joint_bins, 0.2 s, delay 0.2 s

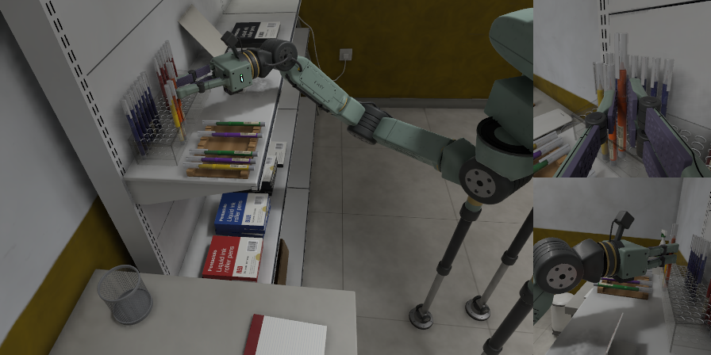R joints 66 77 -42 91 -91 48 -10, 869 -198 343, 91 41 0, 41 -91 -1, 10. Torso joints 590. Base. Camera 786 532 728, -8 -73 -68, -98 17 -7

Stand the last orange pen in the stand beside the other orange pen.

129 126 127 129 128 127 127 16 128 128 128 128
